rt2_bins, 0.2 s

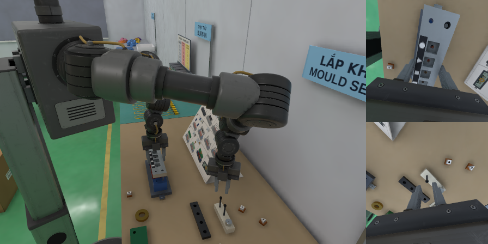R 429 -356 121, 0 0 -100, 62 -79 0, 27. L 331 -36 107, 0 0 -100, 93 -37 0, 58. Base. Camera -53 -774 728, 52 72 -46, 81 -59 0

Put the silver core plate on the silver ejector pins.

0 128 128 128 128 128 128 193 128 128 125 128 128 128 151 128 128 128
